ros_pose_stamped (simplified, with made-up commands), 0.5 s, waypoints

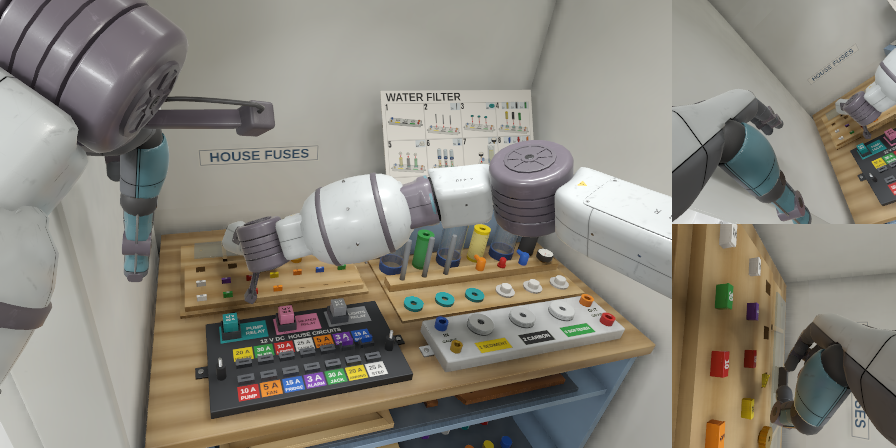R 953 103 52, 46 -61 -64, 82 56 6, 12, tips 24 35 133, 26 81 135, 9 54 93. L 575 359 410, 25 9 -96, -97 9 -24, 119, tips 22 14 152, 30 -130 154, 6 -130 154. Base. Camera 132 362 650, 75 -41 -52, -44 -90 7
right_pose: {position: {x: 0.9531, y: 0.1030, z: 0.0520}, orientation: {x: 0.433, y: 0.796, z: -0.174, w: 0.386}}
right_gripper: {position: 0.0125}
right_thumb: {thumb_x: 0.0239, thumb_y: 0.0349, thumb_z: 0.1333}
right_index: {index_x: 0.0258, index_y: 0.0815, index_z: 0.1353}
right_middle: {middle_x: 0.0090, middle_y: 0.0540, middle_z: 0.0931}
left_pose: {position: {x: 0.5746, y: 0.3595, z: 0.4099}, orientation: {x: -0.672, y: 0.729, z: -0.052, w: 0.123}}
left_gripper: {position: 0.1190}
left_thumb: {thumb_x: 0.0215, thumb_y: 0.0137, thumb_z: 0.1519}
left_index: {index_x: 0.0299, index_y: -0.1297, index_z: 0.1536}
left_middle: {middle_x: 0.0058, middle_y: -0.1302, middle_z: 0.1545}
base: {forward: 0.0000, left: 0.0000, turn_left: 0.000}

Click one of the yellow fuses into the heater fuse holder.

right_pose: {position: {x: 0.9530, y: 0.1031, z: 0.0672}, orientation: {x: 0.433, y: 0.796, z: -0.174, w: 0.386}}
right_gripper: {position: 0.0114}
right_thumb: {thumb_x: 0.0239, thumb_y: 0.0361, thumb_z: 0.1328}
right_index: {index_x: 0.0258, index_y: 0.0793, index_z: 0.1348}
right_middle: {middle_x: 0.0090, middle_y: 0.0541, middle_z: 0.0921}
left_pose: {position: {x: 0.5745, y: 0.3595, z: 0.4099}, orientation: {x: -0.672, y: 0.729, z: -0.051, w: 0.123}}
